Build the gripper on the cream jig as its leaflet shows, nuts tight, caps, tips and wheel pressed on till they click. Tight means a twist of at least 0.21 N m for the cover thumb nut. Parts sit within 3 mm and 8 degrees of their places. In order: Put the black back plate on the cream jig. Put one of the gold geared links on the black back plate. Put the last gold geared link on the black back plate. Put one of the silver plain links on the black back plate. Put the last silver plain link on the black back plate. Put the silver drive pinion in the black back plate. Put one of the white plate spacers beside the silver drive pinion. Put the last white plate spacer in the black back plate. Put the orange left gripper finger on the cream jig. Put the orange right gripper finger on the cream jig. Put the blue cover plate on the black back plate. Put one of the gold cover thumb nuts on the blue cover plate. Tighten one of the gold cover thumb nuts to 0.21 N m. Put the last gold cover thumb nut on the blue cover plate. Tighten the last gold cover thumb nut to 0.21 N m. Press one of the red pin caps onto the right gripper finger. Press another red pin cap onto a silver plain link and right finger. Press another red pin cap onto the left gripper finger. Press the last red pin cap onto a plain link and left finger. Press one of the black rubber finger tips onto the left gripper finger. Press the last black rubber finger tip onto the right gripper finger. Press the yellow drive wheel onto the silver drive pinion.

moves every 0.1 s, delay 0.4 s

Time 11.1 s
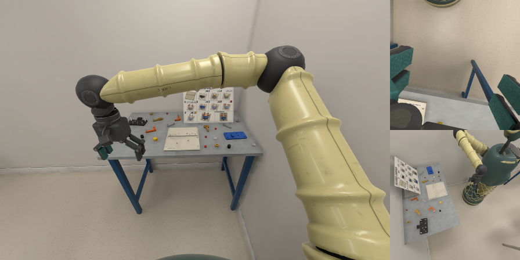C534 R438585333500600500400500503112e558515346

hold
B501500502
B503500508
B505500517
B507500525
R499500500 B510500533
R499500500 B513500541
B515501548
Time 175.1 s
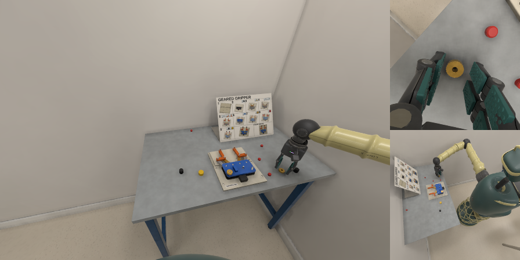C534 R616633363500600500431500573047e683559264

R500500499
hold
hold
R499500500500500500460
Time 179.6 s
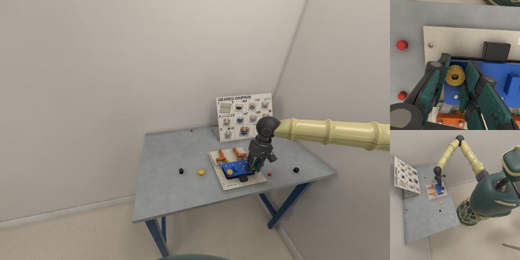C534 R574627359500600500401500510024e670544290

R500500500500550500500
R500500500500550501500
R499500500500550500500
R499500500500550500500
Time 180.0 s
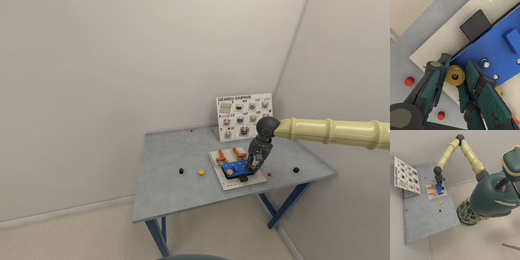C534 R574627359500600500434500575024e670542290

R499500500500550500500e500497499
R499500500500550500500
R499500500500550500500
R499500500500550500500
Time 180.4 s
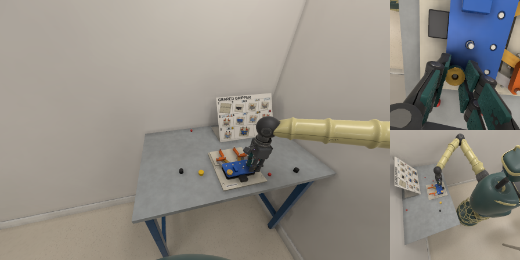C534 R574627359500600500504500600024e669541290

R499500500500550500500
R499500500500549500500e499496500
R499500500500549500500
R499500500500550500500
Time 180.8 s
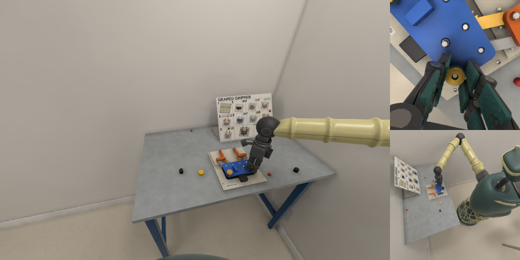C534 R574627359500600500572500569024e668539290

R499500500500550500500
R499500500500550500500e499495499
R499500500500550500500
R499500500500550500500
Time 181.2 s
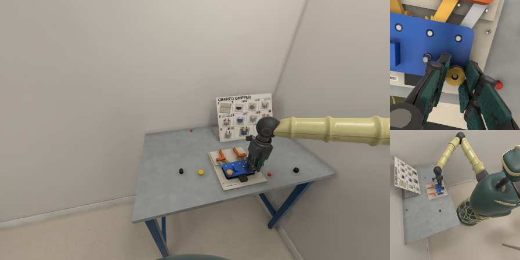C534 R574627359500600500600500502024e667536290

R499500500500550500500
R499500500500550500500e498494500
R499500500500550500500
R499500500500534500500
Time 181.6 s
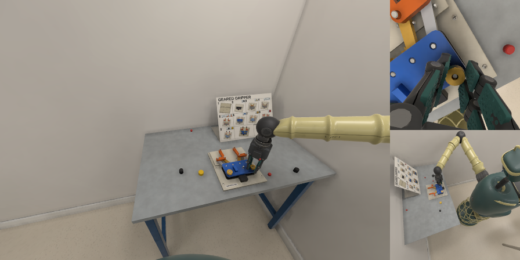C534 R574627359500600500573500432024e666533290

R499500500500513500500
hold
hold
R499500500500500500510
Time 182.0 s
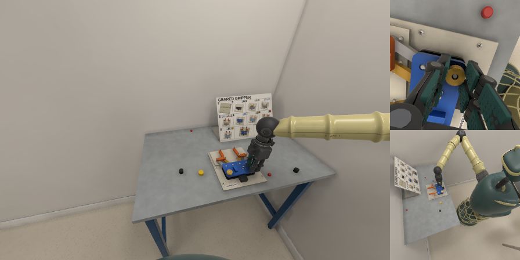C534 R574627359500600500509500400024e665530290

hold
hold
hold
R500499500500492500500
R500499500500473500500
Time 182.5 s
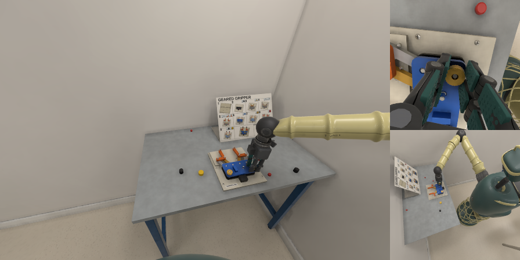C534 R574627359500600500504500400025e664529290

R500500500500457500500
R500500500500451500500e505511500
R499500500500450500500
R499500500500450500500
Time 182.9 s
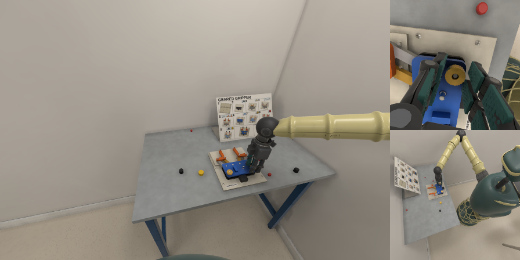C534 R574627359500600500509500400034e664529290

R499499500501451500500
R500499500501451500500
R500500499500450500500e504509499
R500500500500450500500
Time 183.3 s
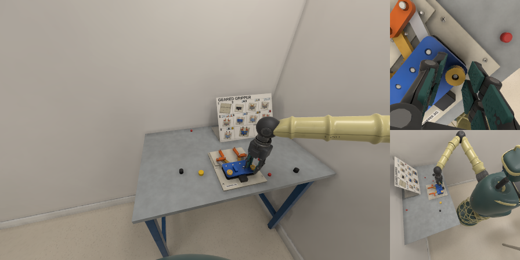C534 R574627359500600500571500429034e666533290

R500500500500450500500
R499499500500450500500
R499500500500450500500e502508501
R500500500500451499500
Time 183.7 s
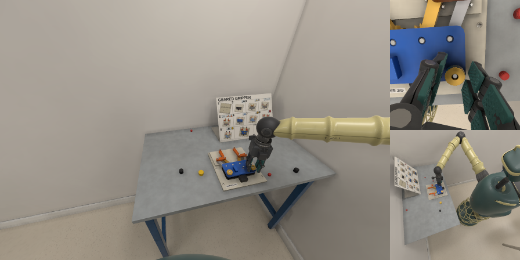C534 R574627359500600500600500497034e667536290

R500500500500451499500
R499499500500450500500
R499500499500450500500
R500500499500450500500e503507499
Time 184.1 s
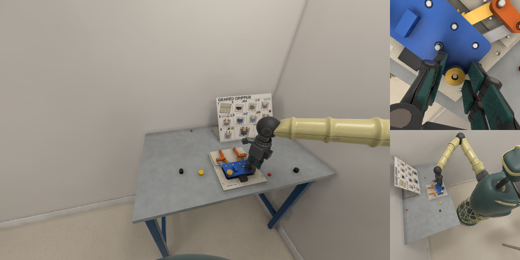C534 R574627359500600500574500567034e668538290

R500500500500450500500
R499500500500451500500
R499500500500451500500e501506501
R499500500500450500500
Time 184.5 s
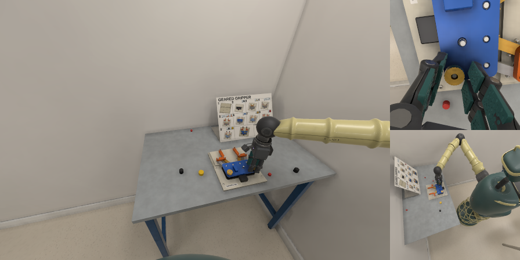C534 R574627359500600500508500600034e669540290

R500500500500450500500
R500499500500450500500
R500499500500450499500e502505500
R499500500501451499500
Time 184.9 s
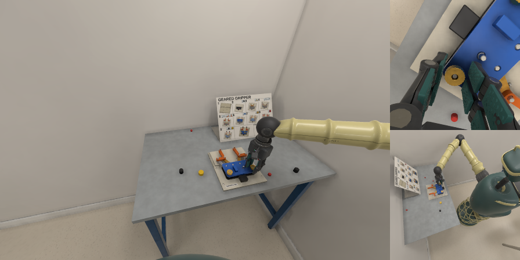C534 R574627359500600500438500578034e670543290

R499500500500451500500
R500500499500454500500
R500500500500471500500
R499500500500490500500
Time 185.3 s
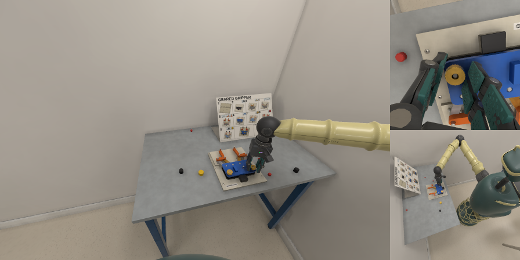C534 R574627359500600500401500514034e670545290

hold
hold
R500499500500500500466
hold
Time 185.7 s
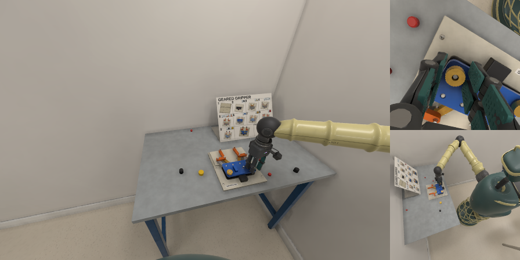C534 R574627359500600500411500454034e671546290

hold
hold
R499500500500504500500
R499500500500521500500
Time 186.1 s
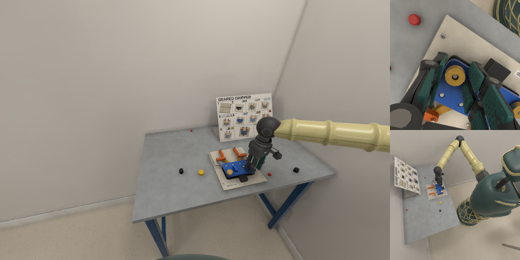C534 R574627359500600500412500452033e671546290

R499500500500540500500e500500500
R499500500500548500500
R500500500500549500500
R500500500500550500500
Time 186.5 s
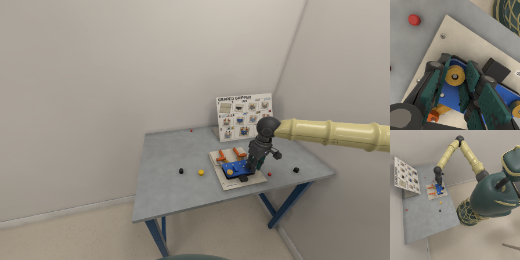C534 R574627359500600500411500454024e671546290

R499500500500550500500
R499500500500550500500e499498501
R499500500500550500500
R499500500500550500500
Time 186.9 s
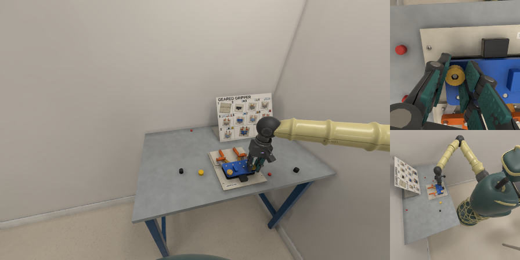C534 R574627359500600500402500519024e670545290

R499500500500550500500
R499500500500550501500
R499500500500550501500
R499500500500549500500e500499500
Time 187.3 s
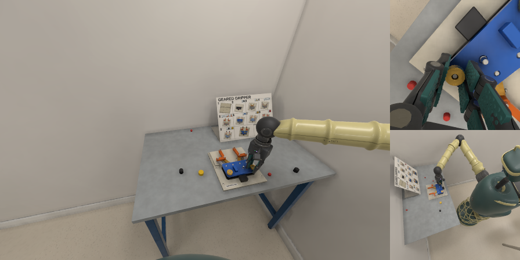C534 R574627359500600500442500581024e669543290

R499500500500549500500
R499500500500550500500
R499500500500550500500
R499500500500550500500
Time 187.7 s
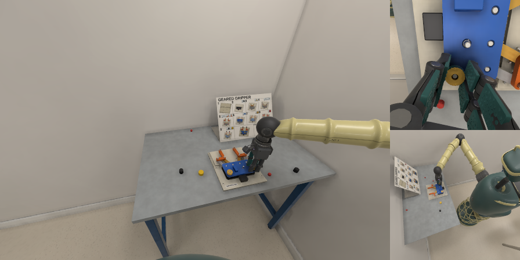C534 R574627359500600500514500599024e669540290

R499500500500550500500
R499500500500550500500
R499500500500549500500e499497500
R499500500500549501500
